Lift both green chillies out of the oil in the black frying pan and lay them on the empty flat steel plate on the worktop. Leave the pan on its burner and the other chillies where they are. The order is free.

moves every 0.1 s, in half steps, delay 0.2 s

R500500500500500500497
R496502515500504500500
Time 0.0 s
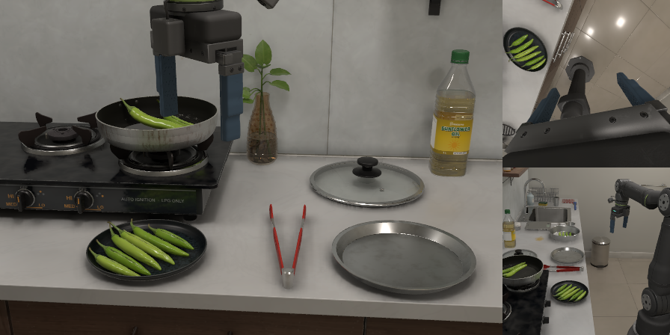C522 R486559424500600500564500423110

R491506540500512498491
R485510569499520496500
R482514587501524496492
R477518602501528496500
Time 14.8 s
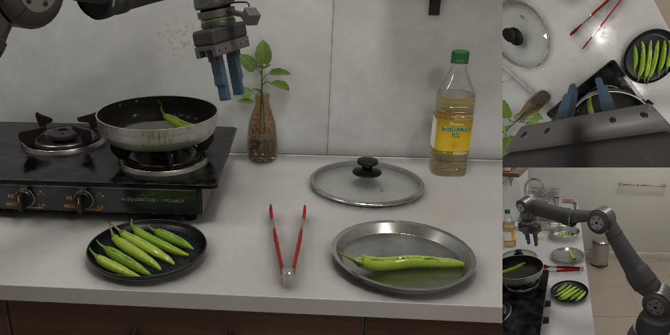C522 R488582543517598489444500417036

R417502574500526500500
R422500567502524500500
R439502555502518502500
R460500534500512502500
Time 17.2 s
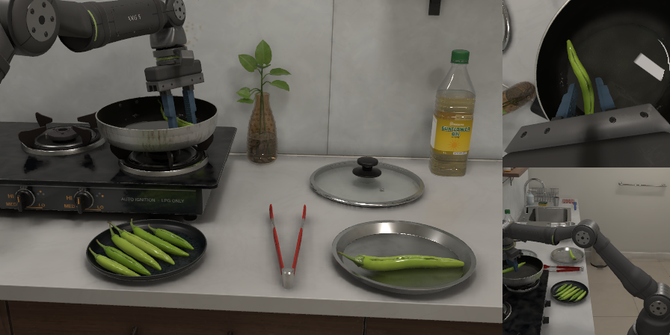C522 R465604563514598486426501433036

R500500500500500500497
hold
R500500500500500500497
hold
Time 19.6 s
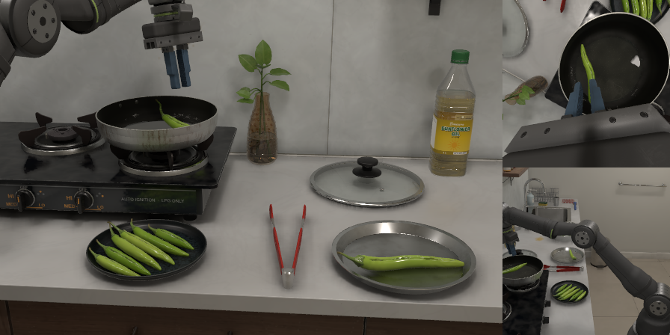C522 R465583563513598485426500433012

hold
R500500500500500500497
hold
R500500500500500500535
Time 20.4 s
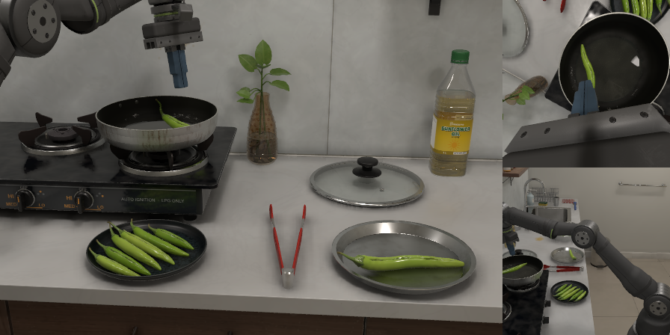C522 R465583563513598485426500433013

hold
hold
R496512501500504500500
R490530503500510500500
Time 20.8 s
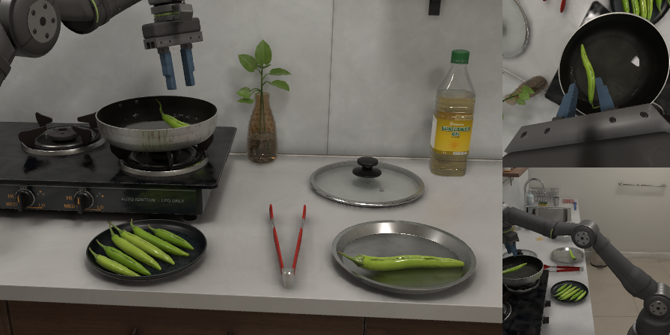C522 R465583563513598485426500433035

R486550504500512500500
R486562504500514500500
R490566499500512500500
R496562499
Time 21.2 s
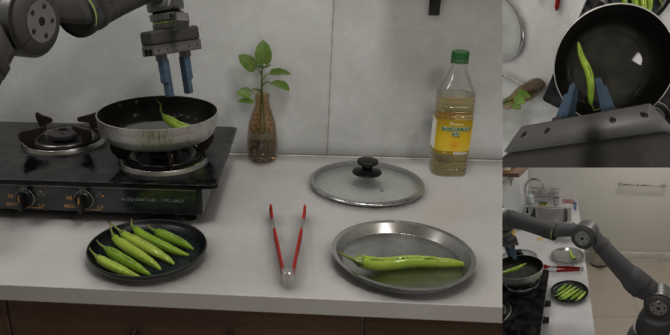C522 R464588563513598484422500437035

R501548496
R504542497
R502526498
hold
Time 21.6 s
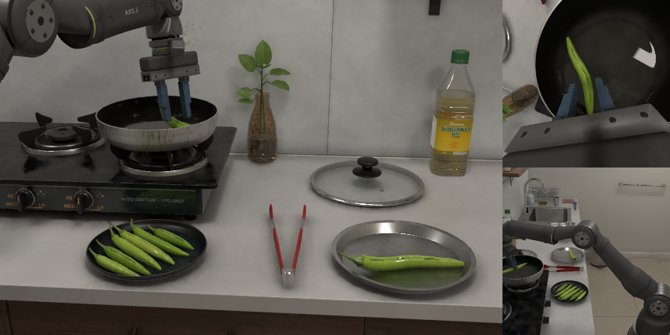C522 R463601563512598484419500441035

hold
hold
hold
R502500500500500500497
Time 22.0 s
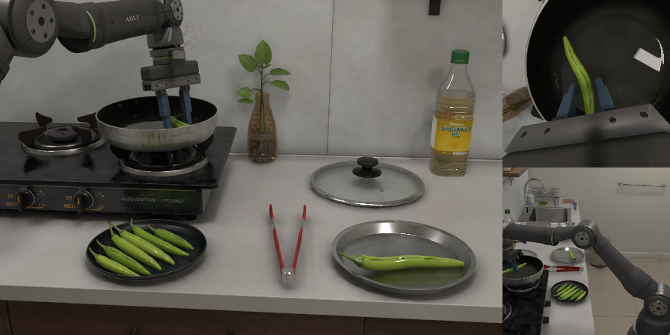C522 R463604563512598484419500441035

R502500500500500500496
hold
R500500500500500500497
hold
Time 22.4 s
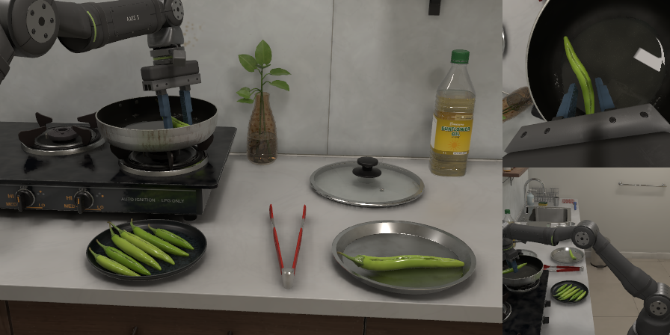C522 R463604563512598484419500441031

R500500500500500500497
hold
R500500500500500500497
hold
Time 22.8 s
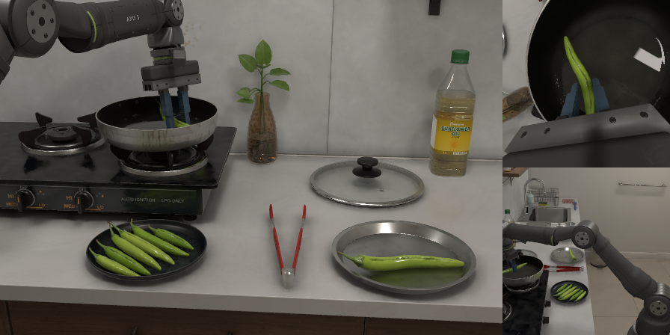C522 R463604563512598484419500441025

R500500500500500500497
hold
hold
R500496500
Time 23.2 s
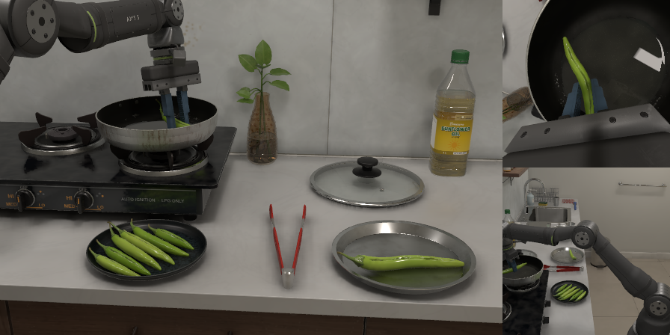C522 R463604563512598484419500441021

R500484500
R500466500
R500446500
R500434500
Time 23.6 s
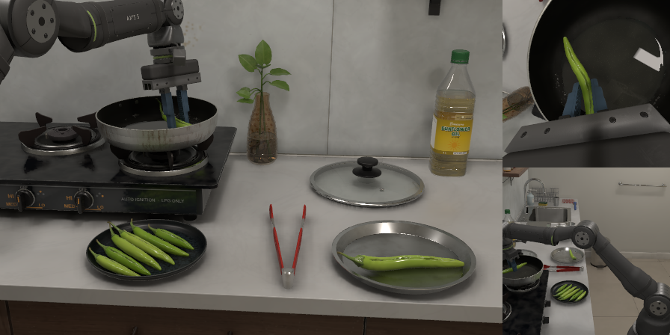C522 R463603563512598484419500441020

R500430498
R500434498
R500450500
R500468500
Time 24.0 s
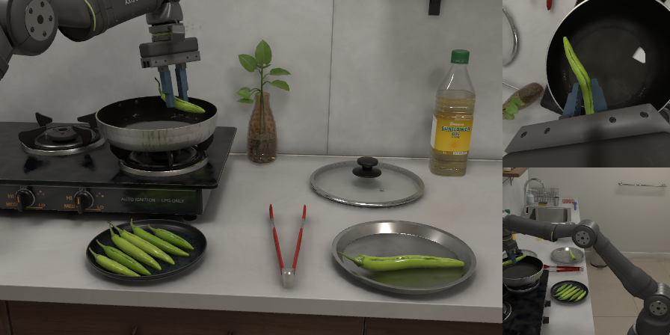C522 R463589563512598484419500441020

R500486500
hold
hold
hold
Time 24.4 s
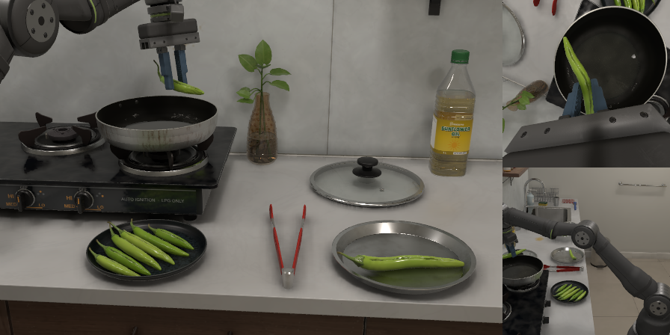C522 R463583563512598484419500441020

R520500485500494500500
R542500470500488500500
R570498450500480500500
R581500443500474500500
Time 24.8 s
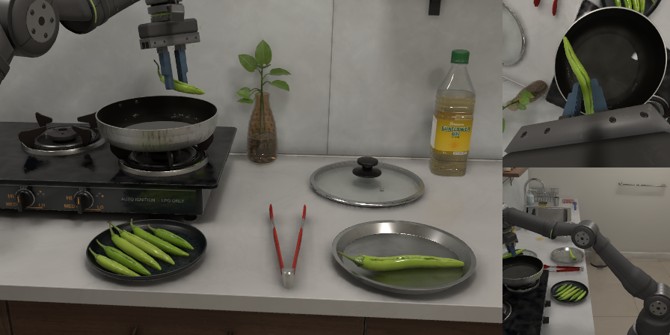C522 R466583561512598484421500439020

R592498433502472500500
R596500431500472500500
R596500431500472500500
R596500433500472500500
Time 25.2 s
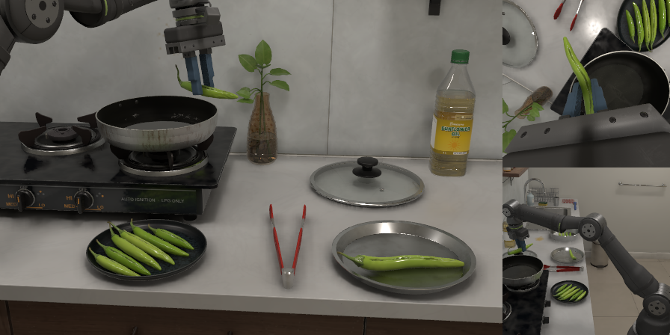C522 R482583548515598487433500426020

R598500430500470498500
R598504432500470498500
R596508433500470500500
R594516433500472500500
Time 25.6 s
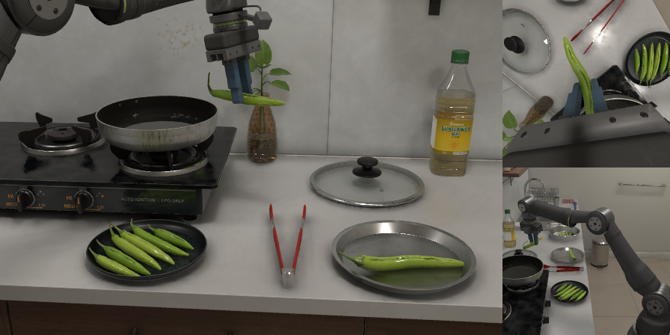C522 R502583534517598490450500414020

R594524433500472500500
R592530435500472500500
R588538438500472500500
R586544438500474498500
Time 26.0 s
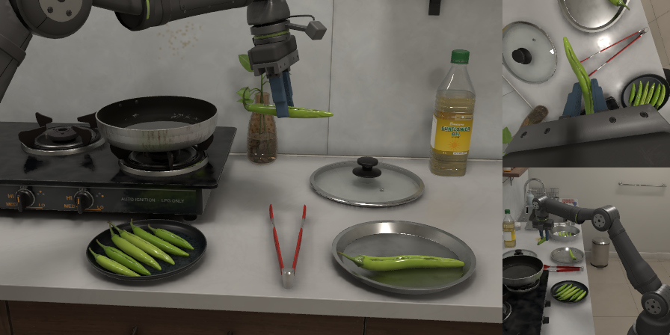C522 R521587520518598494468500405020

R585554440500474498500
R581560443500476500500
R577566445500476500500
R575572445500478500500
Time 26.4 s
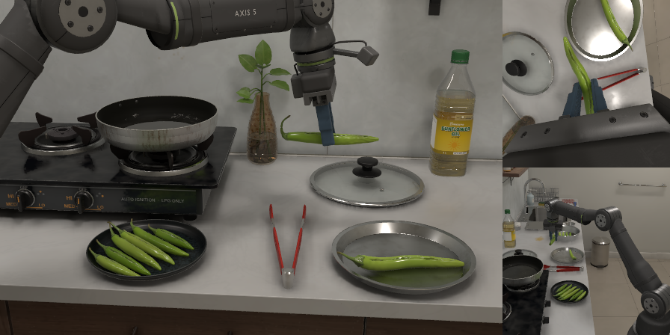C522 R538596507520598498487500401020

R570574450500480498500
R561568457500482498500
R548558465500484500500
R533538475500490500500
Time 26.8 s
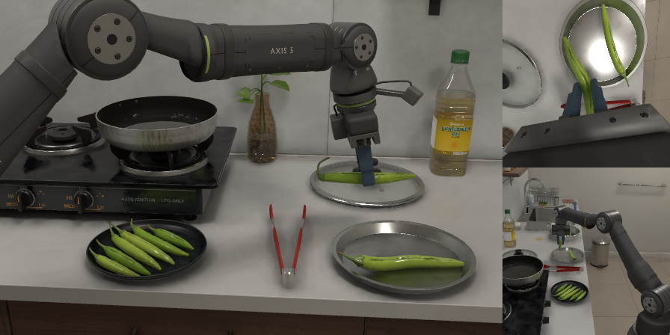C522 R553611496520598500502500400020

R517518490
hold
hold
hold
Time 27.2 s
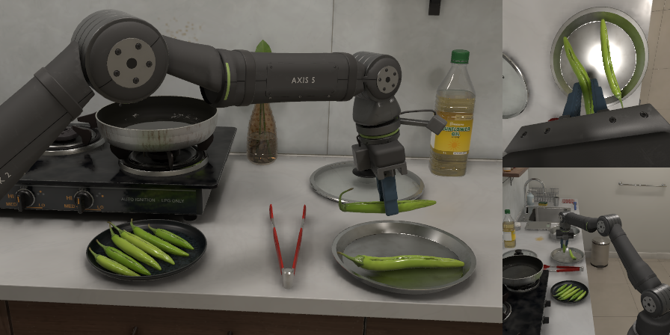C522 R559618492520598502508500400020

R502514500
R508530499500498500500
R514550498
R516558498
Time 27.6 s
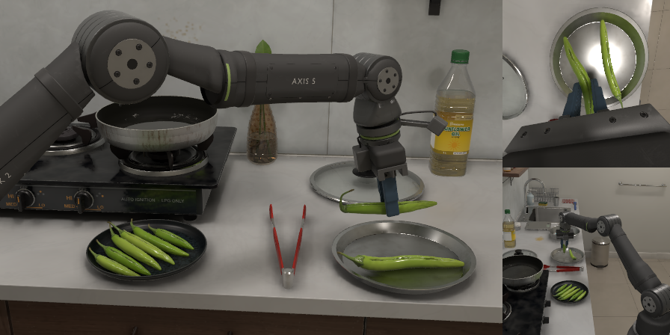C522 R559619492520598502508500400020

R514560500
R510554501
R506542501
R502528500
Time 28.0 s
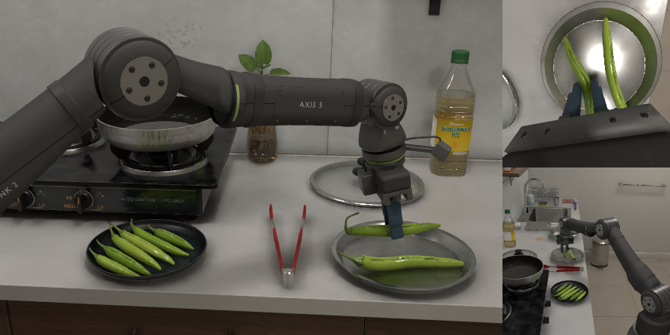C522 R562631492520598502509500400020

R502514500
R500506500
hold
hold
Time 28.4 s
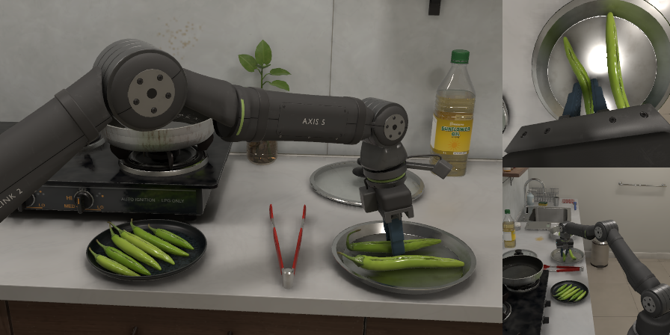C522 R563636492520598502509500400020

R500500500500500500515
hold
hold
hold
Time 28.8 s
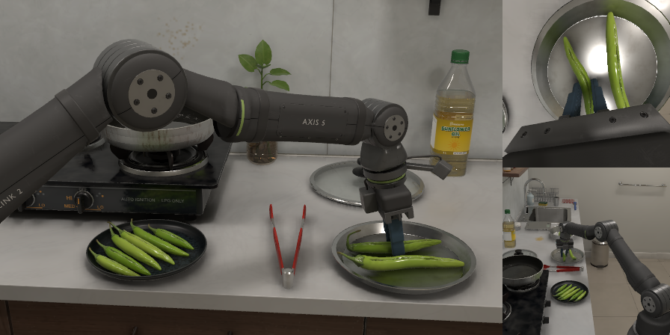C522 R563636492520598502509500400020

hold
hold
R498488500
R496466501
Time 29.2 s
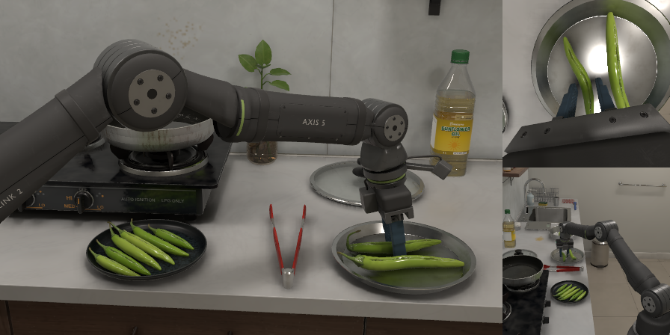C522 R563636492520598502509500400035

R492440499500500500505
R485418496
R474404489500500500522
R465400482
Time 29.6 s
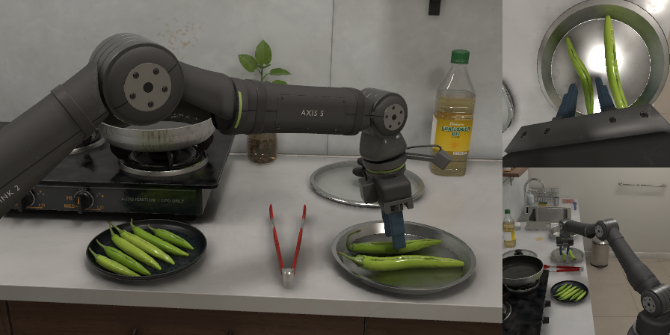C522 R562628492520598502509500400035

R459408477500500500516
R458414475
R463428477500500500507
R474448483
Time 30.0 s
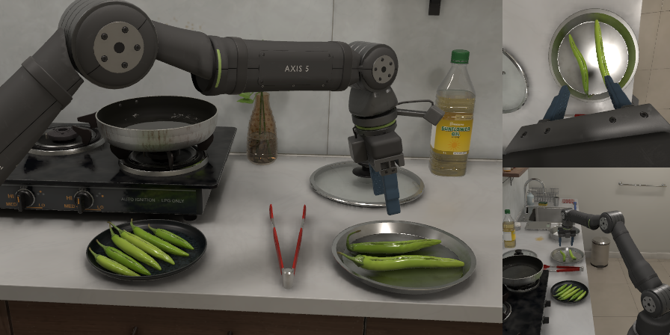C522 R554609488520598502509500400073

R483470492
hold
hold
hold
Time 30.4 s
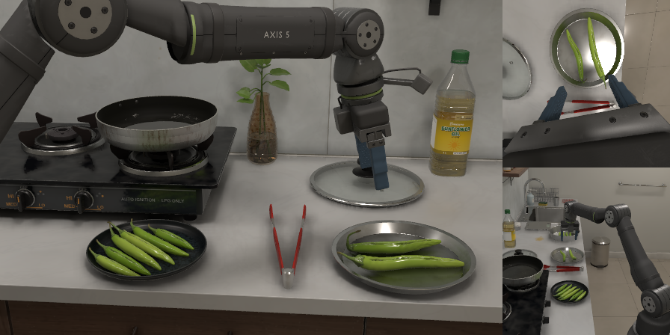C522 R550599485520598502509500400080

hold
hold
hold
hold
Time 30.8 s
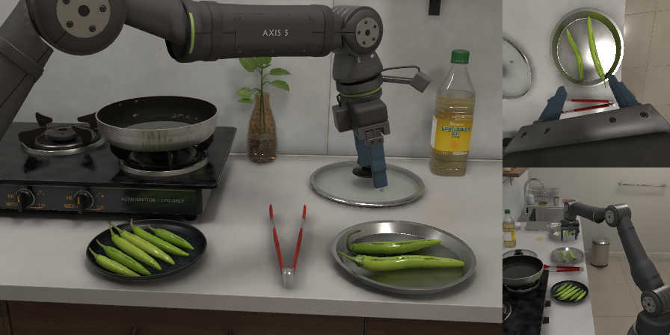C522 R549599485520598502509500400080

hold
hold
hold
hold
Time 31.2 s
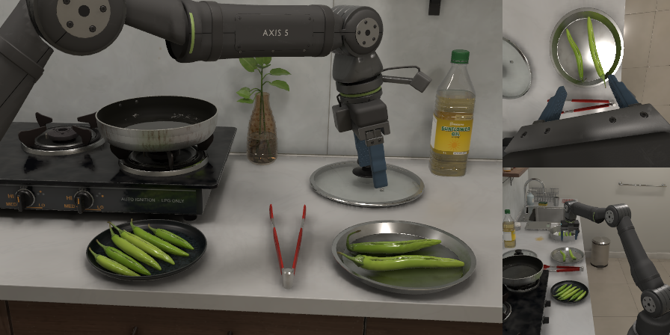C522 R549599485520598502509500400080

hold
hold
hold
hold
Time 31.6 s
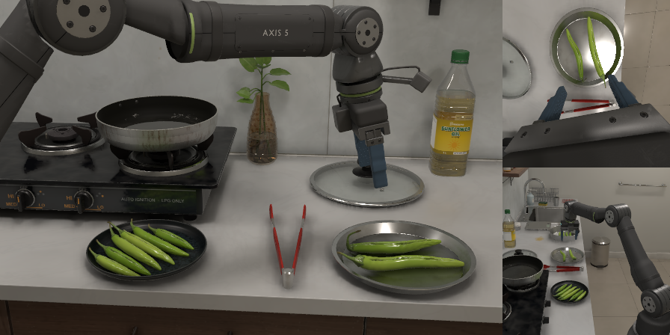C522 R549599485520598502509500400080

hold
hold
hold
hold
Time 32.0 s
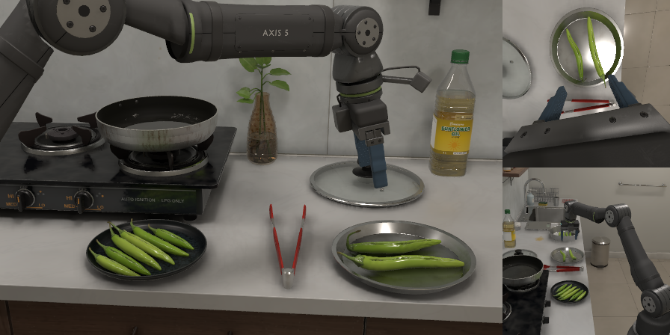C522 R549599485520598502509500400080

done
